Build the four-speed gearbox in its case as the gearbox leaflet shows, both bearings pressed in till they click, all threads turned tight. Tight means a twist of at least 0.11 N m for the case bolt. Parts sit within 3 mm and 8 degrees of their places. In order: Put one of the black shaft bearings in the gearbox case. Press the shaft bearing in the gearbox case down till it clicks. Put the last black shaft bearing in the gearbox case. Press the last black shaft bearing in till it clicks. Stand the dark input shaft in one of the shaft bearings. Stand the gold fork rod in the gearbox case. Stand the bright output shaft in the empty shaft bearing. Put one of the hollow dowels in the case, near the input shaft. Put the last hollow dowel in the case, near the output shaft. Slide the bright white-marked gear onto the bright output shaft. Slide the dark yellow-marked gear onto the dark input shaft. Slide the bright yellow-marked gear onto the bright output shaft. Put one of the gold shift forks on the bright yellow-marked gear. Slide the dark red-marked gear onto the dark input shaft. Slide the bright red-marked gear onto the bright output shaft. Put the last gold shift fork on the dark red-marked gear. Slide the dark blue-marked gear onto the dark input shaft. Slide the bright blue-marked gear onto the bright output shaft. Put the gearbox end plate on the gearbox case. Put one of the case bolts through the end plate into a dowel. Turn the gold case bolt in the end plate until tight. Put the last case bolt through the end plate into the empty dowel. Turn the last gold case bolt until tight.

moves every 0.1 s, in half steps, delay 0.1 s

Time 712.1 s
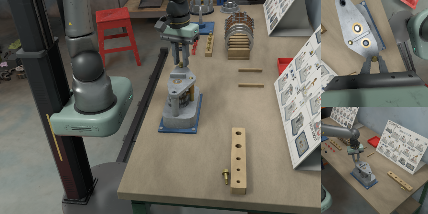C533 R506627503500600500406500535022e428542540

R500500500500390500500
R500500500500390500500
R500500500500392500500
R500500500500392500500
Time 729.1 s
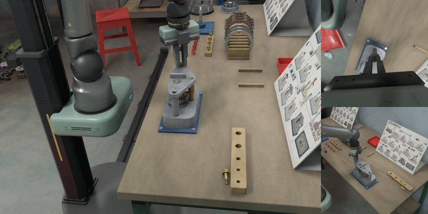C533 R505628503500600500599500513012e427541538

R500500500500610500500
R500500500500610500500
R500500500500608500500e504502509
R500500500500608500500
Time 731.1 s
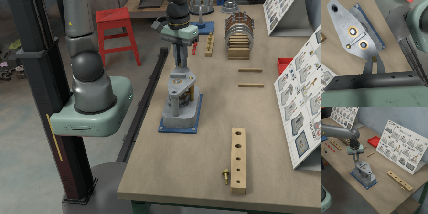C533 R505628503500600500438500579012e428542541

R500502500500574500500
R500502500500542500500
R500502500500514500500
hold
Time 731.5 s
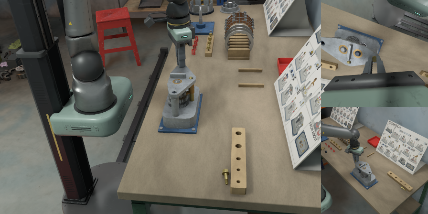C533 R505628503500600500480500598012e428542541

hold
R500500500500500500510
hold
hold
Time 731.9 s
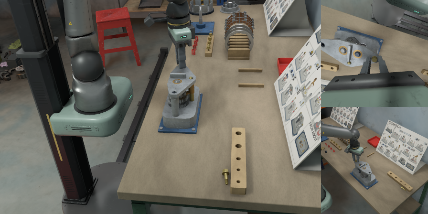C533 R505628503500600500480500598022e428542541

hold
R500500500500478500500
R500500500500440500500
R500502500500412500500
R500502500500398500500
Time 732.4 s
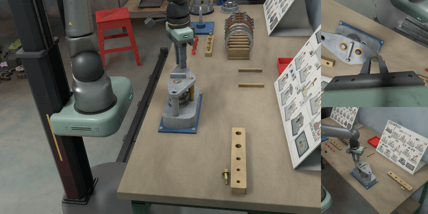C533 R505628503500600500452500588022e428542541

R500500500500394500500
R500498500500392500500
R500500500500392500500
R500500500500390500500e503500499
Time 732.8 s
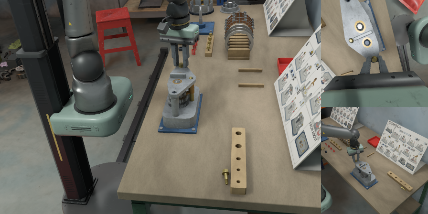C533 R505628503500600500403500525022e427542540

R500500500500390500500
R500500500500392500500
R500500500500392500500
R500500500500390500500
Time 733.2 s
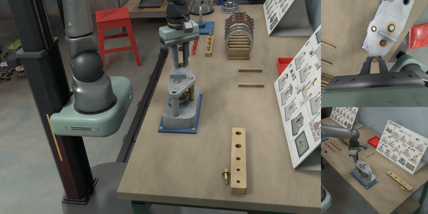C533 R505628503500600500417500445022e427541539

R500500500500390500500
R500500500499392502500
R500500500499392502500
R500500500500390500500
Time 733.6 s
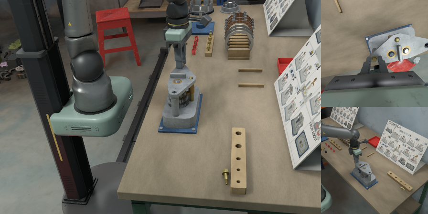C533 R505628503500600500485500401022e427541538

R500500500500390500500
R500500500500392500500
R500500500500392500500
R500500500500392500500
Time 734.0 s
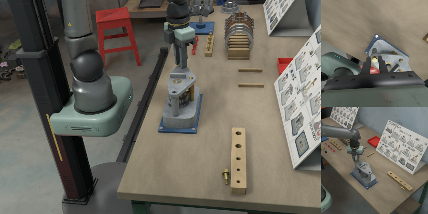C533 R505628503500600500563500423022e427541538

R500500500500392500500
R500500500500390500500
R500500500500390500500e502502504
R500500500500392500500
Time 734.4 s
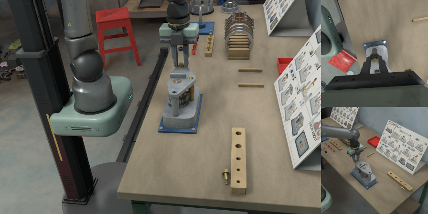C533 R505628503500600500600500496022e427542538

R500500500500400500500
R500500500500412500500
R500500500500440500500
R500500500500474500500
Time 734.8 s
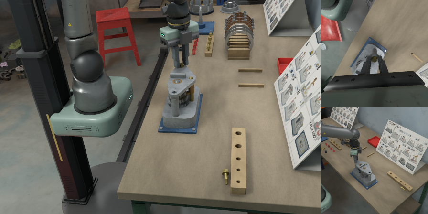C533 R505628503500600500579500562022e427542538

hold
hold
R500500500500500500478
hold
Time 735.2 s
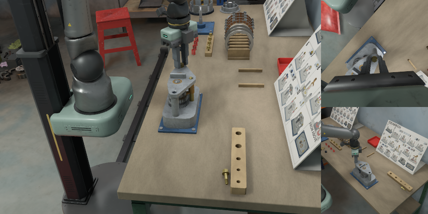C533 R505628503500600500575500567022e427542538

hold
hold
R500500500500508500500
R500500500500540500500
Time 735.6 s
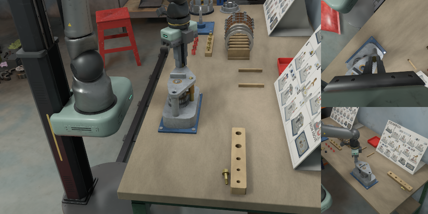C533 R505628503500600500575500566012e427542537

R500500500500574500500
R500500500500596500500
R500500500500606500500
R500500500500608500500
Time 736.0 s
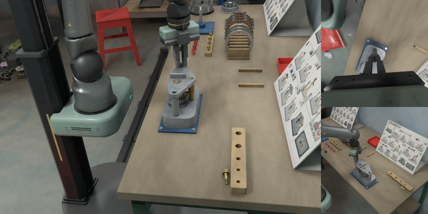C533 R505628503500600500599500513012e427542538

R500500500500608500500
R500500500500610500500
R500500500500608500500
R500500500500608500500
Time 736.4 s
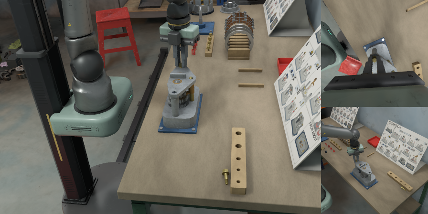C533 R505628503500600500576500435012e427542538

R500500500500610500500e504500509
R500500500500608500500
R500500500500608500500
R500500500500610500500
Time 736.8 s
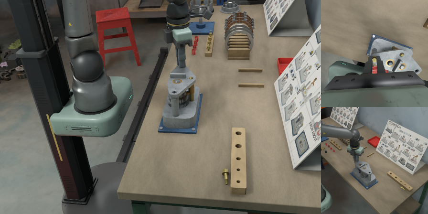C533 R505628503500600500503500400012e427542539

R500500500499610502500
R500500500499608502500
R500500500500608500500
R500500500500610500500
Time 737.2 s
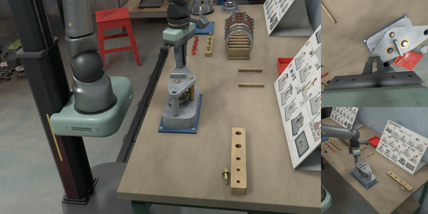C533 R505628503500600500428500430012e428542539

R500500500500610500500
R500500500500608500500
R500500500500608500500
R500500500500608500500
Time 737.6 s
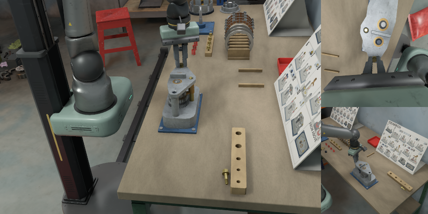C533 R505628503500600500400500507012e428542539

R500500500500606500500e504500509
R500500500500594500500
R500500500500578500500
R500500500500546500500
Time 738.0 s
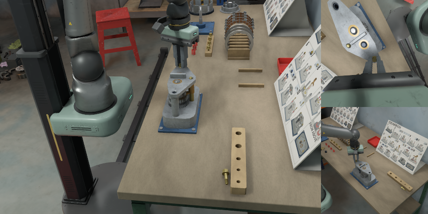C533 R505629503500600501431500573012e428542541

hold
hold
R500500500499502502512
hold
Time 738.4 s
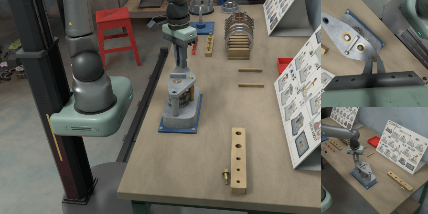C533 R505629503500600500441500581017e428542541

R500498500
R500482500
R501464498
R501458494500498500500
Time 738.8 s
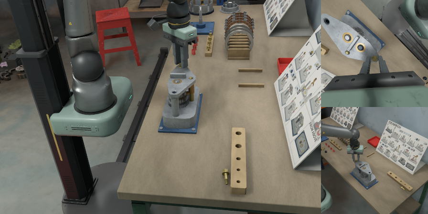C533 R506626503500600500441500581024e428542542

R502460489499492502500
R505472480499484502500
R508488466498472503496
R515504435495450504500
